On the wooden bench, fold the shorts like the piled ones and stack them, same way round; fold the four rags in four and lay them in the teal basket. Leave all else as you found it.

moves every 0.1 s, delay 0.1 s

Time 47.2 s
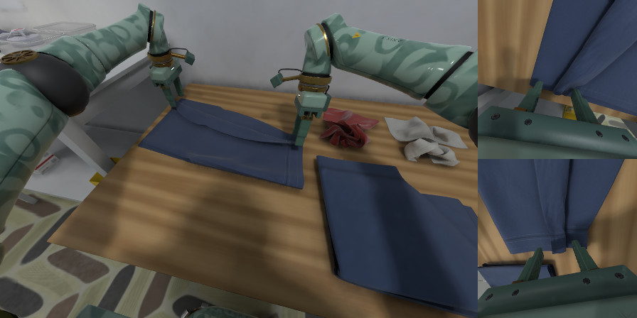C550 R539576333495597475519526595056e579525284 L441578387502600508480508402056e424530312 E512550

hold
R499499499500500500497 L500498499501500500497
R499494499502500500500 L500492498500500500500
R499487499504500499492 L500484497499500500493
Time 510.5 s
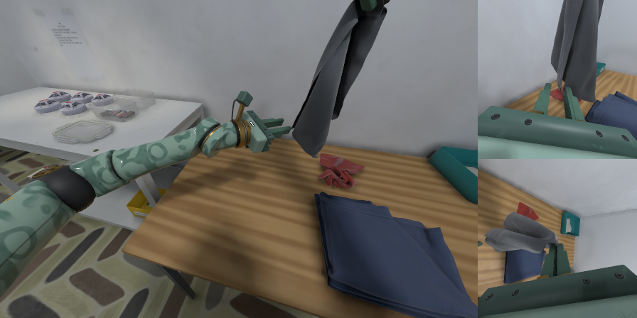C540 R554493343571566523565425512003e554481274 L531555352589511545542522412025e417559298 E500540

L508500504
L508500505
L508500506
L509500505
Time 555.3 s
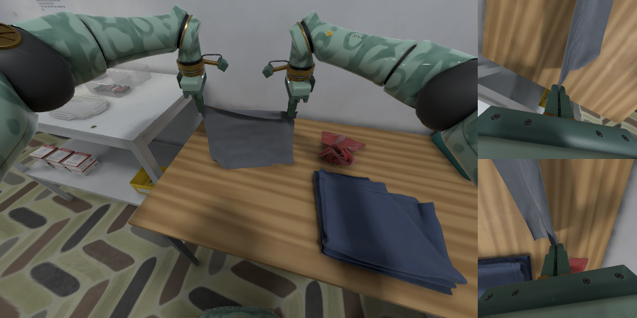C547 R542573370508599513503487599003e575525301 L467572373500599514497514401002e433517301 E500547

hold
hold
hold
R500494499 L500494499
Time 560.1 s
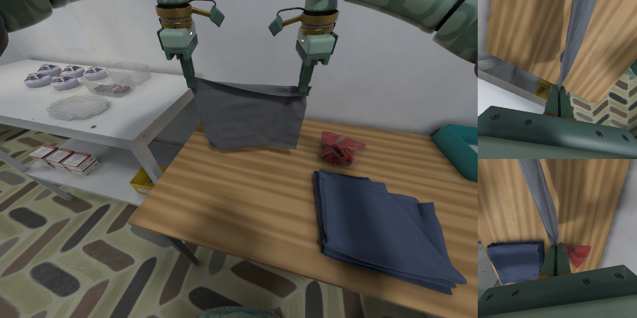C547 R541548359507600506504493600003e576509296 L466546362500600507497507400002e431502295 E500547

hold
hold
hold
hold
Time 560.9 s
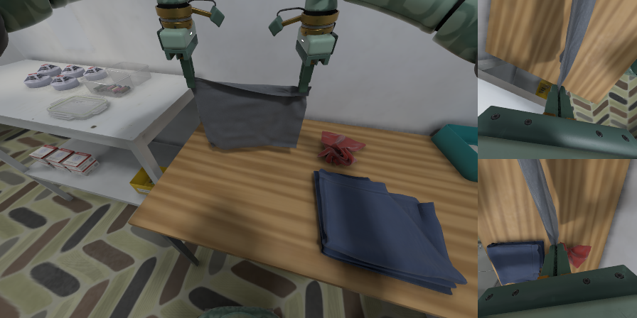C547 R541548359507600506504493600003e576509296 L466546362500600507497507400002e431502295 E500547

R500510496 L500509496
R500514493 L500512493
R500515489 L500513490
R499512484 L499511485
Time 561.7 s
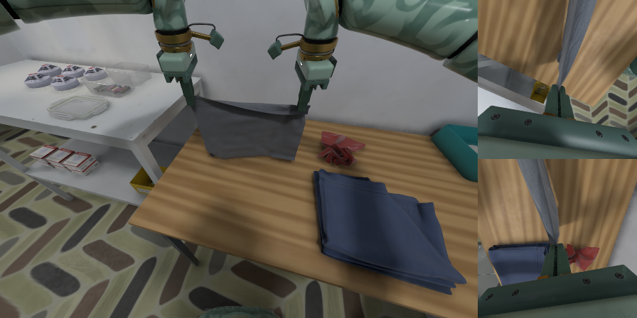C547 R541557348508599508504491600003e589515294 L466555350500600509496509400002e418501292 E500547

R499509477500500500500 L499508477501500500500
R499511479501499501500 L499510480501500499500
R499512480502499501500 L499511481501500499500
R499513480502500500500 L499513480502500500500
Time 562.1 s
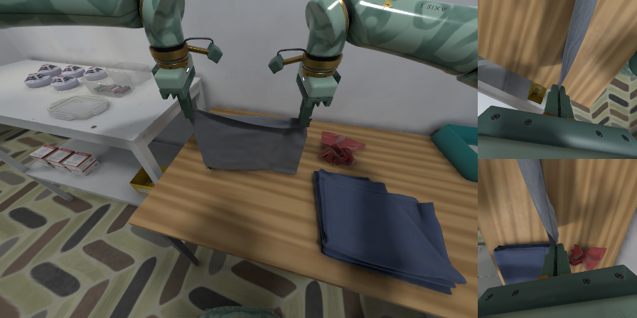C547 R541561339507599510503490599003e594518293 L465559342501599510496510401002e412501289 E500547

R499513481 L500513481502500500500
R499513482501500500500 L500514482502500500500
R499514483502500500500 L499514483502500500500
R499515483 L499515484
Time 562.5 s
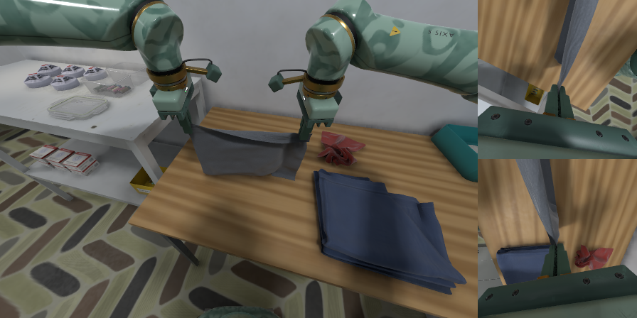C547 R540567332508599513503487599003e599522291 L465565334500599514496514401002e406502288 E500547

R499516484501500500500 L499515485501500500500
R500517485 L500517485501500500500
R500517485501500500500 L500518485
R499517485 L499517485501500500500
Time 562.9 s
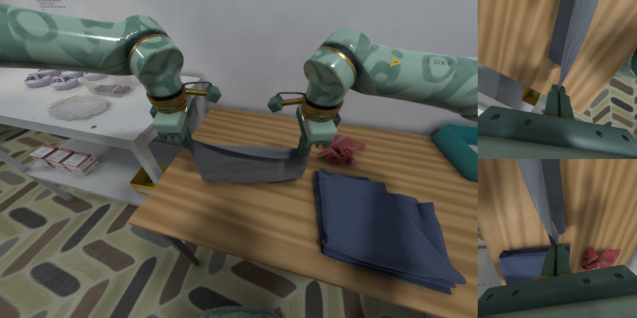C547 R540575325508599514504485599003e602526290 L465573328500599515497515401002e402505287 E500547

R499518486501499500500 L499517486
R500518486 L500518486501500499500
R500518486501500501500 L500518486
R499518486 L500518486
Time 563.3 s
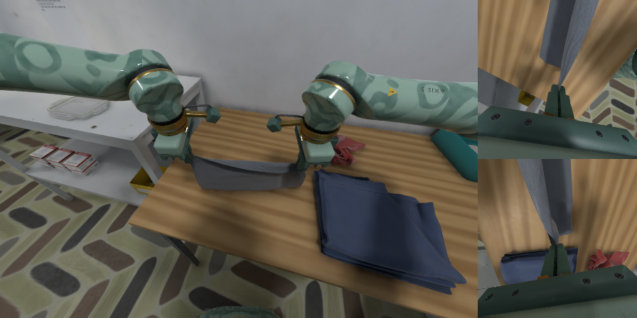C547 R540583319508598516503484599003e605531289 L465581322501599517497517401002e400508287 E500547

R499517486499500500500 L500517486
R500517486 L499518487499500500500
R500518486499500500500 L499518487
R499518487499500500500 L499518487499500500500
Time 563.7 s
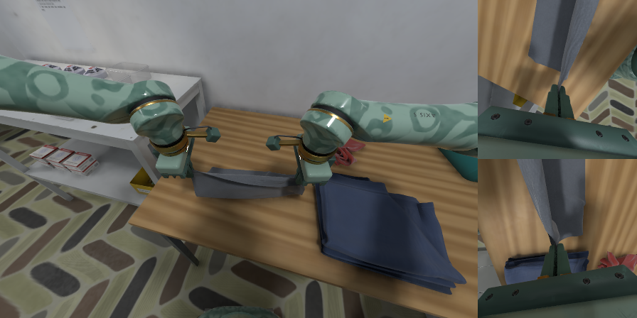C547 R540591314508598515503484599003e606535288 L464589317501599516497516401002e398512288 E500547

R499517487498500500500 L500517487499500500500
R500514489 L500514490498500500500
R500510492 L500510492
R500505495 L500505495
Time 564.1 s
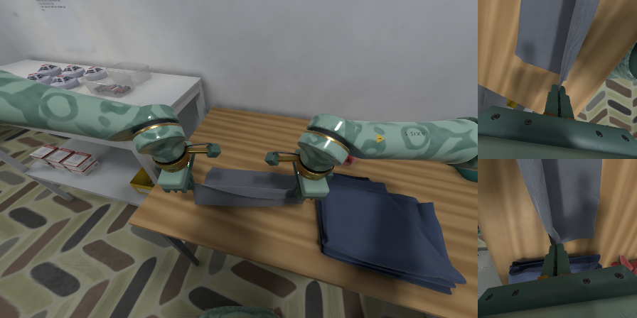C547 R540598309508599514503486599003e607540288 L464596312501599514497514401002e398516289 E500547

hold
hold
hold
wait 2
L500500500e495518502
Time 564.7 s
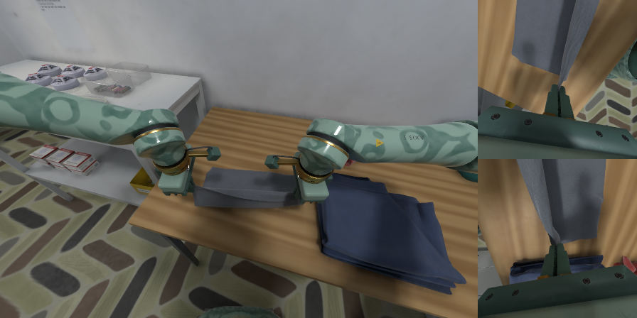C547 R539599308508599513503486599003e607541288 L464597311501599514497514401002e398516290 E500547

Le491532503
Le490535502
Le493534501
Le494534500
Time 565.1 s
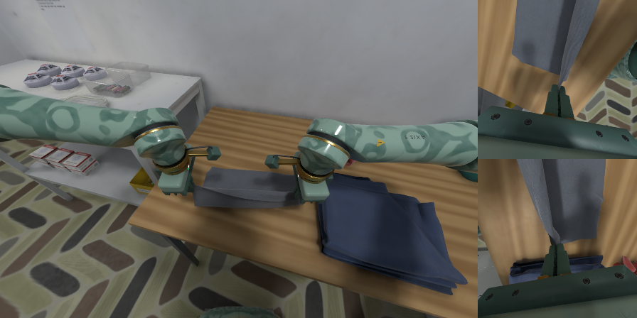C547 R539598308508599513503486599003e607540288 L464596311501599513497513401002e395526290 E500547

L500499500e497533500
R500498500499500500500 L500497502499501500500e499521500
R501496501497501500500 L501493504497502500500e501505501
R502495503495502500500 L503488508494502499500
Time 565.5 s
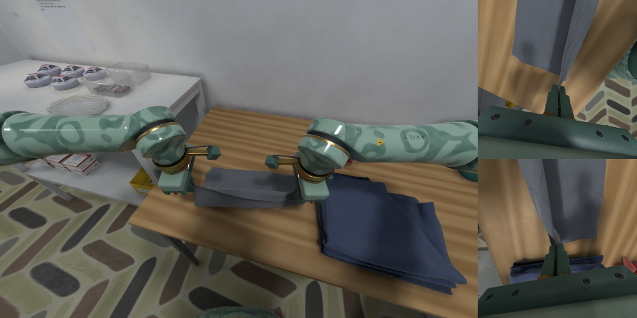C547 R539598308508599513503487599003e607540288 L464596311501599512496513401002e393539290 E500547

R503494505493503500500 L504487512491503499500
R503496507493503501500 L504491515489503499500
R503499509494502502500 L504496516489502499500
R503501512494501501500 L504501518489501500500
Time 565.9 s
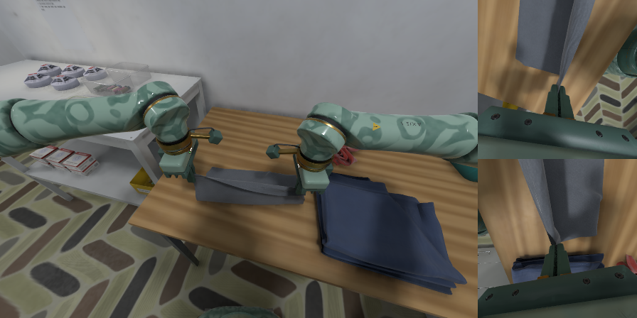C547 R540596310508600503507496600003e606539288 L466591316503600499493500400002e396537292 E500547

R503503515494501501500 L503504519488500501500
R503505517495500501500 L502506520488500501500
R503506516496500501500 L502507518489500501500
R503507515497500501500 L503509517490500501500
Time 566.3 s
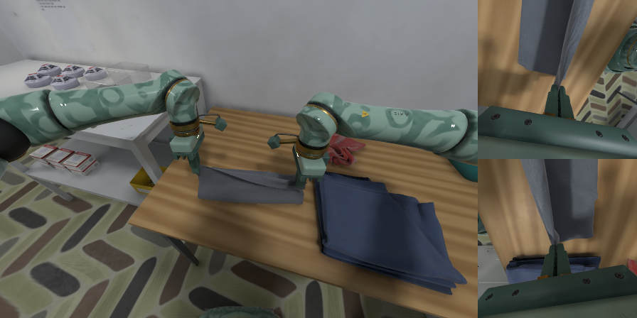C547 R542598318505600493508506599003e604540290 L467593326502598479492479403002e407537298 E500547

R503508514498500501500 L503511516491500501500
R503510513499500501500 L502512515491501501500
R503511511499500501500 L502514514491501501500
R502511510500500501500 L502515514492500501500
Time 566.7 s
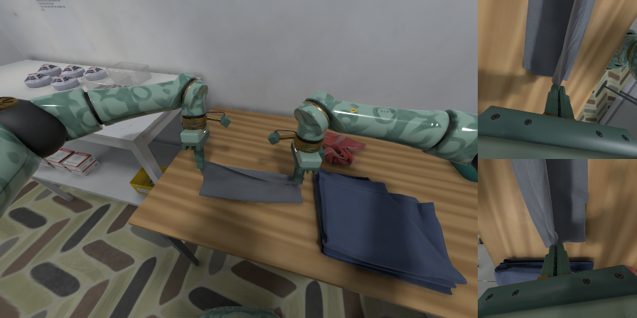C547 R543602323504599490508510599003e603542291 L468597332501594466492466406002e416538301 E500547

R502511509502500501500 L502515512493500501500
R502512508503500501500 L501516511493500501500
R502513506503500501500 L501517510493500501500
R502513506504500501500e502513497 L501517509494500501500
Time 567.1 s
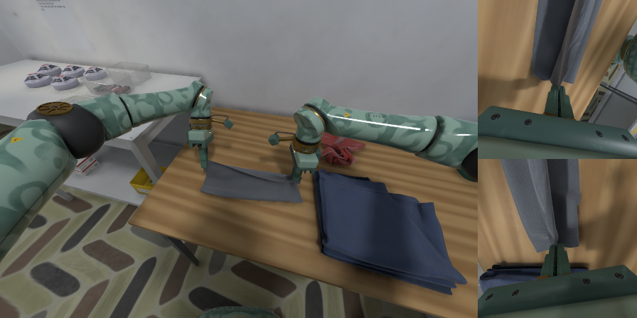C547 R544607327502600491508508599003e602545291 L469604338500589455492455411002e429542304 E500547

R501513505504500501500e503513496 L501518508495500502500
R501512503504500501500e503509497 L498518505496500502500
R501510502504500501500 L499512503498500501500e552527488
R500505501 L501503502500500500500e542521488
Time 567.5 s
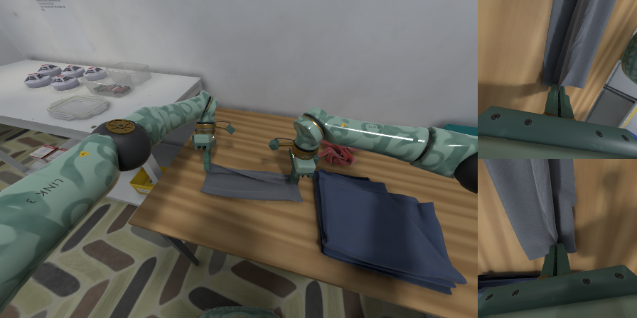C547 R544613330501600497508503600003e603549290 L470612341499585447493447415002e447550303 E500547

L502498500e520509493
Le503501499
hold
hold
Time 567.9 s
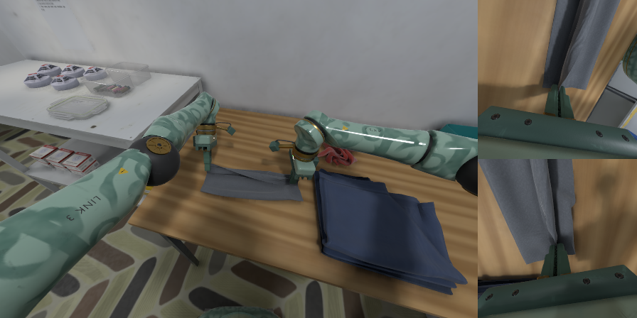C547 R544614330500600499508501600003e604550289 L470613342499585447493448415002e459555300 E500547

hold
hold
R500503499
R500505499
R500505499
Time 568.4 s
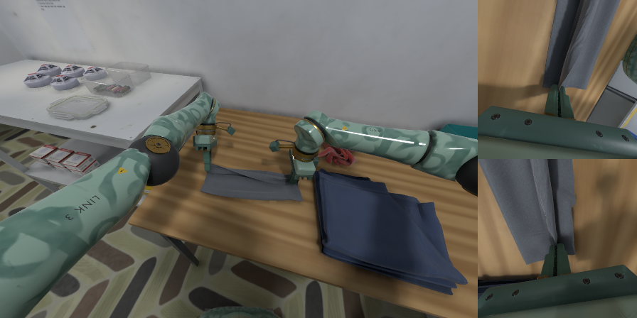C547 R544614330500600499508501600003e604550289 L470613342499585447493448415002e459555300 E500547

R500505499
hold
hold
hold
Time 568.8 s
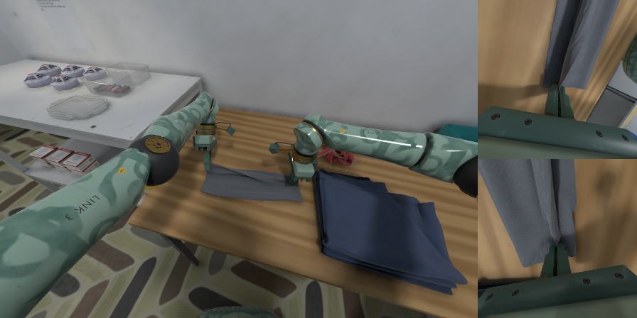C547 R544616330500600499508501600003e603551289 L470613342499585447493448415002e459555300 E500547

R501501503500500500511
R501501506500500500525
R501500507
R500500507
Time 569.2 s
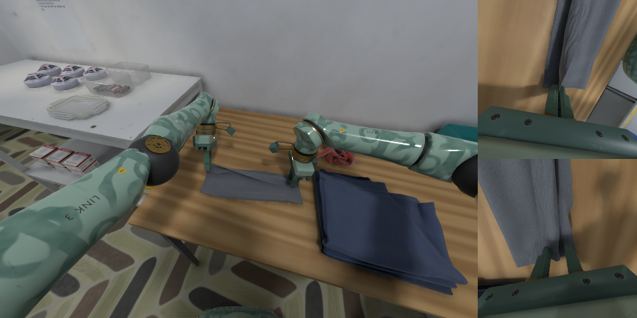C547 R545616331500600498508502600028e603551289 L470613342499585447493448415002e459555300 E500547

hold
hold
hold
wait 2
R501500502
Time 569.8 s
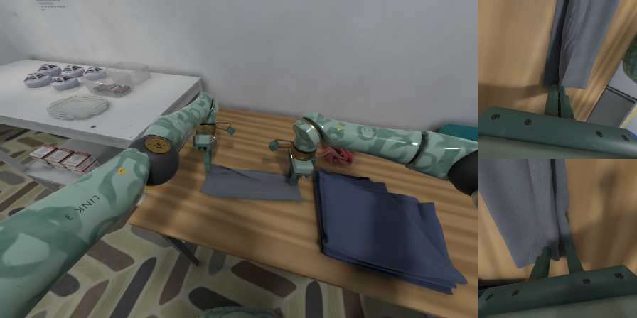C547 R545616333500600498508502600028e602551290 L470613342499585447493448415002e459555300 E500547

R501500504
R500500505
R500500506
R501500507
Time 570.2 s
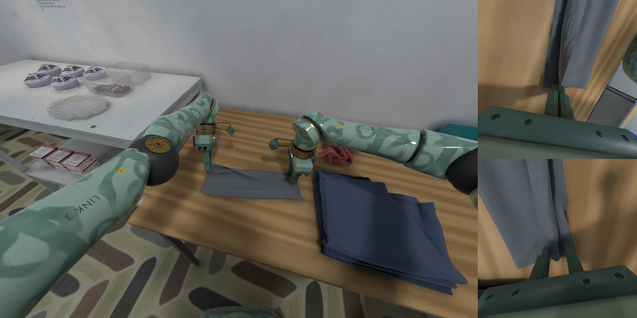C547 R545616335500600498508502600028e601551291 L470613342499585447493448415002e459555300 E500547

R501500507
R500500506
R500500506
R501500505
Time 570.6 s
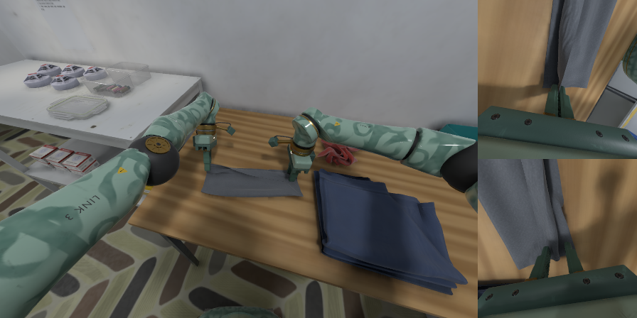C547 R545616338500600498508502600028e600551292 L470613342499585447493448415002e459555300 E500547

R501500504
hold
hold
hold
R500497500
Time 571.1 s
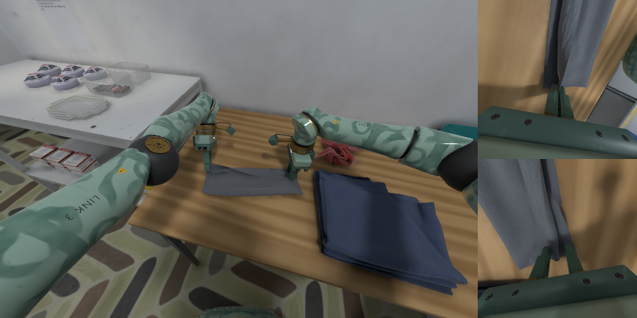C547 R545616339500600498508502600028e599551292 L470613342499585447493448415002e459555300 E500547

R500493499500500500497
R500490499500500500496
R499489498500500500497
R499492495
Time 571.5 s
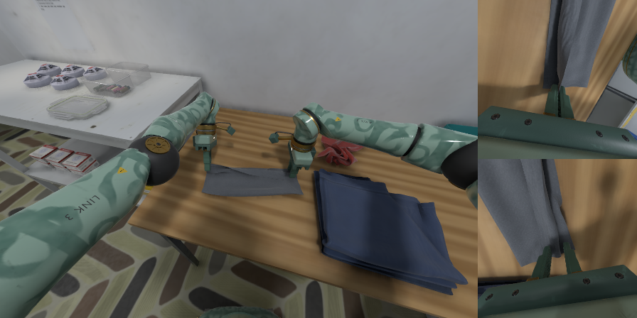C547 R545613339500600498508502600022e599549292 L470613342499585447493448415002e459555300 E500547

R500497492500500500496
R500499488
R499499486500500500497
R498501486
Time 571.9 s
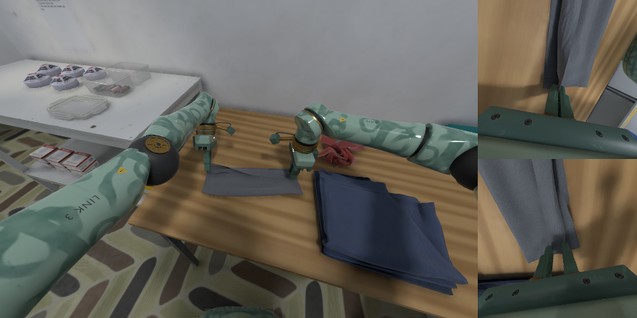C547 R545612335500600499508501600015e601548291 L470613342499585447493448415002e458555300 E500547

R498504488
R499507493
R500509497
R500509499
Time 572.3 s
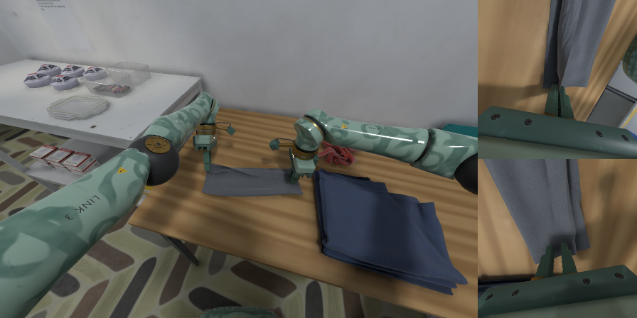C547 R545614331500600499508501600015e603550290 L470613342499585447493448415002e459555300 E500547

R500507499
R500503499500500500497
hold
hold
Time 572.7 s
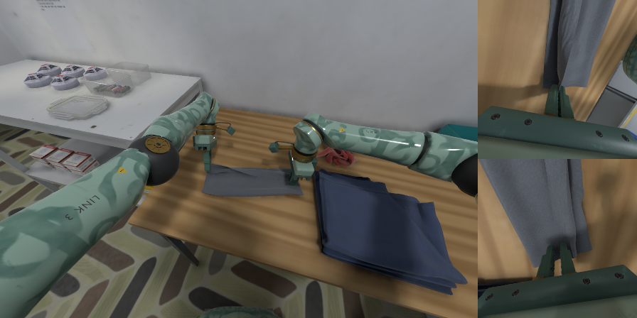C547 R545616331500600499508501600012e603551290 L470613342499585448493448415002e459555300 E500547

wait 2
R500502501500500500510
R500502503500500500517
R500502504
R501502505500500500508
R501502505
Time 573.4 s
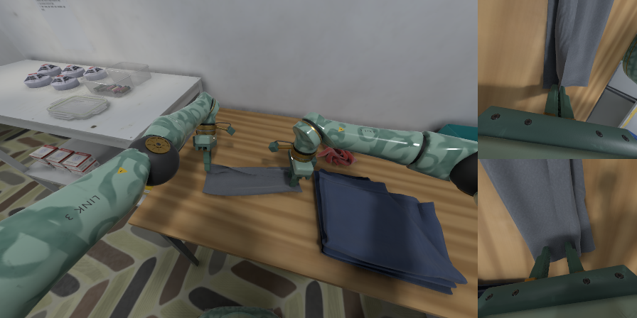C547 R545616333500600499508501600029e602551290 L470613342499585448493448415002e459555300 E500547

R501502504499500500507
R501502504
R501502504
R501502503
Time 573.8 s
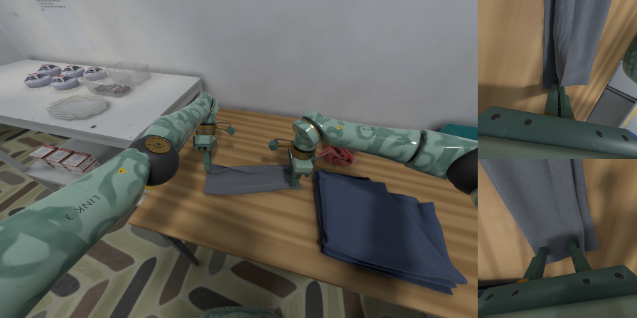C547 R545616334500600499508501600043e601551291 L470613342499585448493448415002e459555300 E500547

hold
R500502500
R500502500500500500500
hold
R500503500502500500500
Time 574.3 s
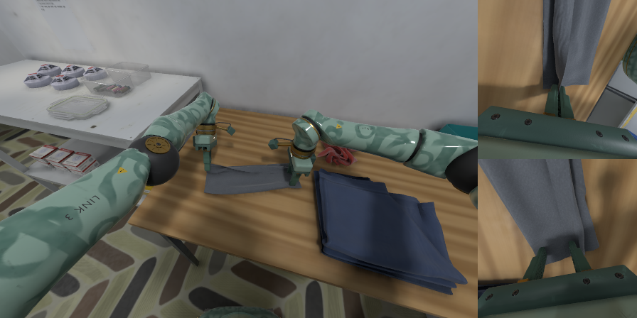C547 R545616335501600499508501600043e601551291 L470613342499585448493448415002e459555300 E500547

R500503499504500500500
R500503499
R500503500501500500500
hold
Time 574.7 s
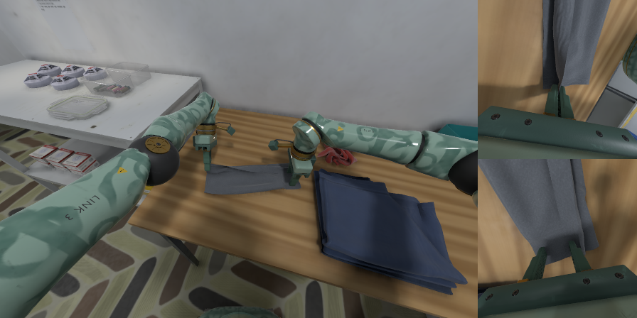C547 R545616335501600503508497600043e602551290 L470613342499585448493448415002e459555300 E500547

hold
R500503501500500500507
R501503503500500500513
R501503503
R501503503500500500506
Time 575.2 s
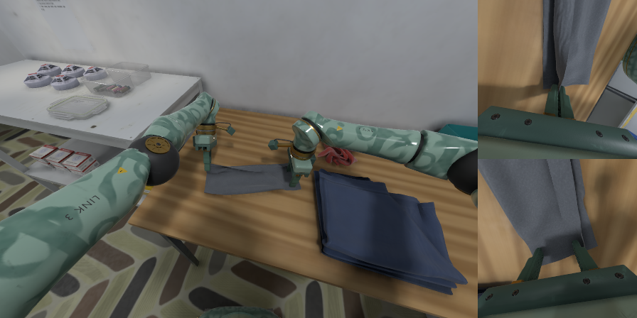C547 R545616336501600502508498600056e602551291 L470613342499585447493448415002e459555300 E500547

R501503504
R501503504
hold
hold
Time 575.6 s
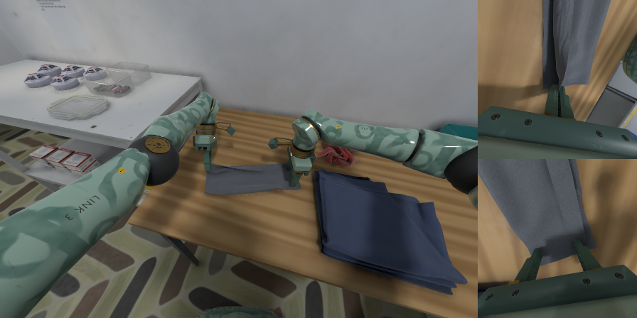C547 R545616337501600502508498600062e601551291 L470613342499585448493448415002e459555300 E500547

hold
R501503503501500500507
R501503504500500500514
R500503504
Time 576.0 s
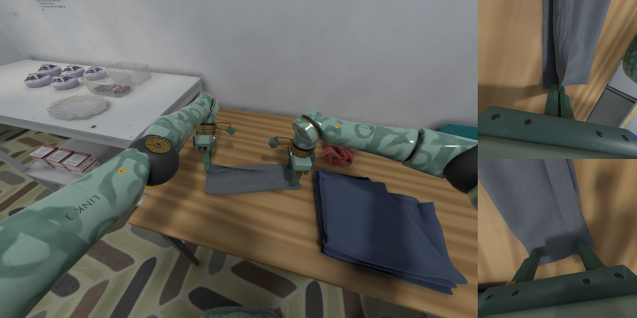C547 R545616338501600502508498600076e600551291 L470613342499585448493448415002e459555300 E500547

R501503504500500500507
R501503504
R501503504500500500508
R501503505
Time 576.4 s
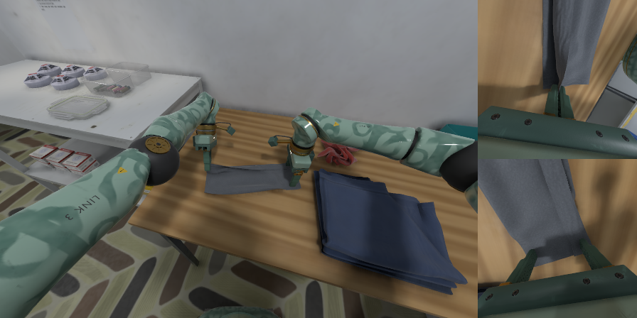C547 R545616340501600501508499600090e599551292 L470613342499585448493448415002e459555300 E500547

R501503505501500500507
R501503504
R501503504500500500506
R501503505
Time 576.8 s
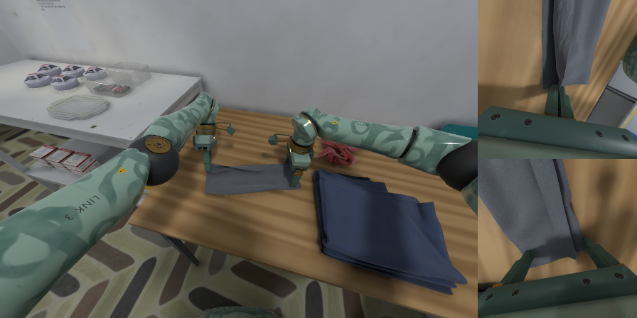C547 R545616341500600501508499600104e599551292 L470613342499585448493448415002e459555300 E500547

R501502505
hold
hold
hold
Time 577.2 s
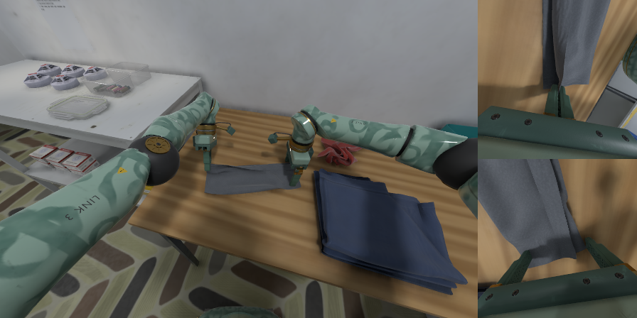C547 R545616342500600500508500600104e598550293 L470613342499585448493448415002e459555300 E500547

R500496501
R500489501502500500497
R500483501
R499482500501500502487
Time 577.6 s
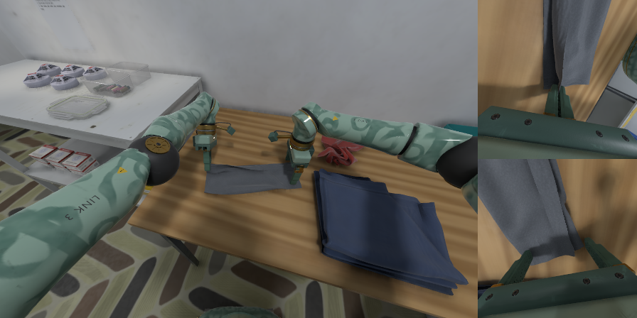C547 R545613342500600501508499600101e598549293 L470613342499585447493447415002e459555300 E500547

R493486498500500505500
R487490497500500507487
R481493496500500508500
R475495494500500508487
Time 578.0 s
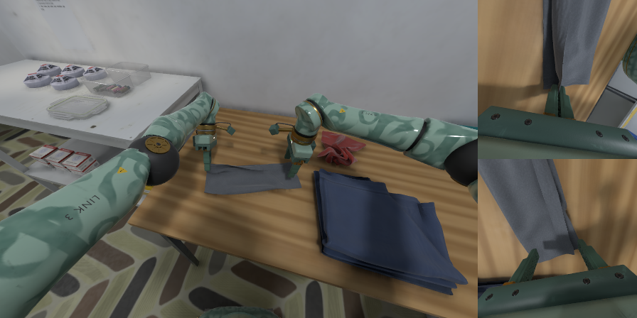C547 R541608342493600501508499600075e599548292 L470613342499585447493448415002e459555300 E500547

R471496493500500508500
R469496494500500508487
R470497494500500508500
R472499495501500508490
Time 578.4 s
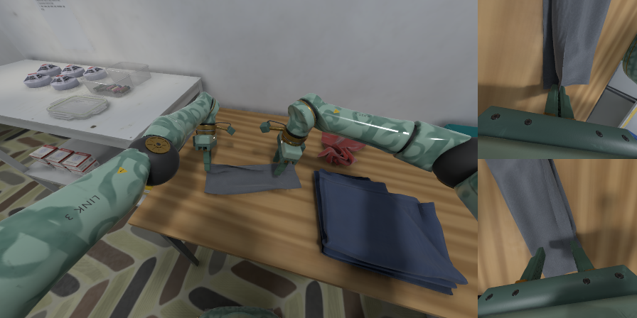C547 R529606340481598501508500600049e597550293 L470613342499585447493448415002e459555300 E500547

R473500495503500508500
R475501496504499509490
R476502497505499509500
R476504497505500509490
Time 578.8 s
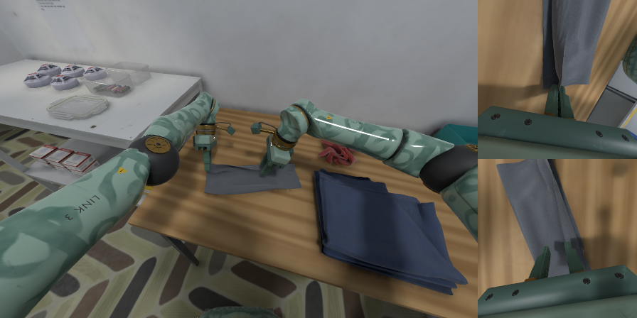C547 R516607338467594506508496600029e595556293 L470613342499585447493448415002e459555300 E500547

R475506496506499509500
R477506497506499508495e496520495
R481505498504500507500
R486504499503500505500
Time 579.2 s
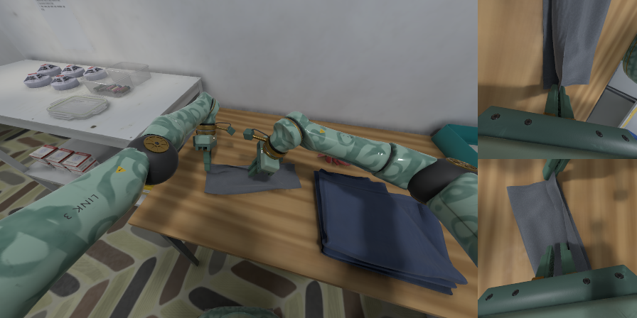C547 R507610337457589513508489599014e593564292 L470613342499585447493448415002e458555300 E500547

R493502499502500503500
R498500499
hold
hold
R500501499
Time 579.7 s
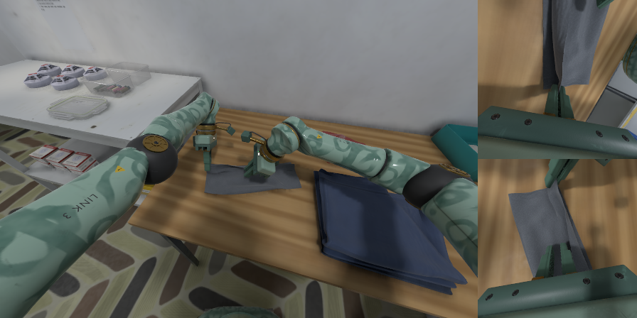C547 R505610337454588515508488599014e592566291 L470613342499585447493448415002e458555300 E500547

R500503499
R500506499
R500507499
R500507500
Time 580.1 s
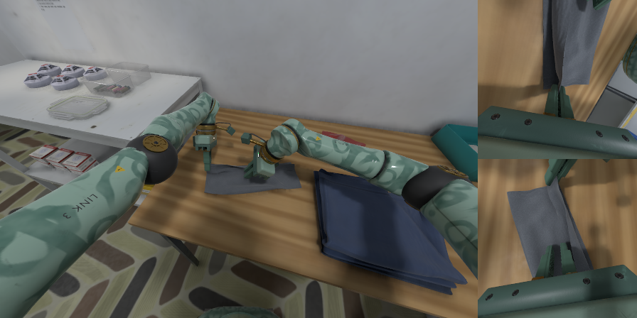C547 R505612337454588515508488599014e592566291 L470613342499585447493448415002e458555300 E500547

R500507500
R500505499
R500503499
R500502500
